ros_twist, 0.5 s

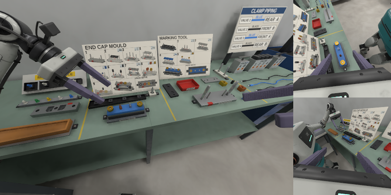R 314 -265 256, 18 86 -47, 84 -39 -38, 128. L 437 180 182, 5 -63 -78, -100 -6 -2, 88. Base. Head 2 44. Camera 152 3 429, 72 3 -70, 4 -100 0

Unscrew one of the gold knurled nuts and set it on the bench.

right_twist: {linear: {x: 0.000, y: 0.000, z: 0.000}, angular: {x: 0.00, y: 0.00, z: 0.00}}
right_gripper: {position: 0.128}
left_twist: {linear: {x: 0.021, y: -0.025, z: -0.066}, angular: {x: 0.98, y: 0.13, z: 0.10}}
left_gripper: {position: 0.056}
cmd_vel: {linear: {x: 0.000, y: 0.000}, angular: {z: 0.000}}
head: {pan: 0.00, tilt: 0.00}
